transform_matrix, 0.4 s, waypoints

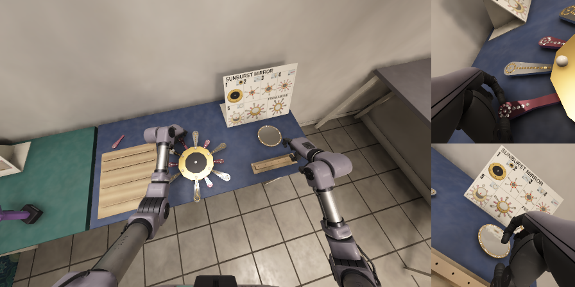R 471 -350 135, 13 4 -99, 96 25 13, 20, tips 16 22 108, 23 71 109, 5 43 74, -11 40 66, -27 38 60. L 600 213 4, 1 3 -100, -81 58 1, 12, tips 14 -26 109, 22 -63 110, 5 -45 63, -12 -43 55, -28 -40 51. Base. Head 0 66. Camera 220 0 786, 41 0 -91, 0 -100 0
right matrix: -0.255 0.959 0.126 0.471 0.967 0.253 0.036 -0.350 0.002 0.131 -0.991 0.135; gripper: 0.020; thumb: 0.016 0.022 0.108; index: 0.023 0.071 0.109; middle: 0.005 0.043 0.074; ring: -0.011 0.040 0.066; little: -0.027 0.038 0.060
left matrix: -0.583 -0.812 0.006 0.600 -0.812 0.583 0.033 0.213 -0.030 0.015 -0.999 0.004; gripper: 0.012; thumb: 0.014 -0.026 0.109; index: 0.022 -0.063 0.110; middle: 0.005 -0.045 0.063; ring: -0.012 -0.043 0.055; little: -0.028 -0.040 0.051
base: 0.000 0.000 0.000
head: 0.001 1.150

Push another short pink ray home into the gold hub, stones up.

right matrix: -0.255 0.959 0.126 0.470 0.967 0.253 0.036 -0.350 0.002 0.131 -0.991 0.135; thumb: 0.016 0.022 0.109; middle: 0.005 0.044 0.073; ring: -0.012 0.041 0.065
left matrix: -0.584 -0.812 0.005 0.593 -0.812 0.583 0.032 0.208 -0.029 0.015 -0.999 0.004; gripper: 0.000; thumb: 0.018 -0.045 0.100; index: 0.021 -0.047 0.100; middle: 0.005 -0.044 0.064; ring: -0.012 -0.042 0.056
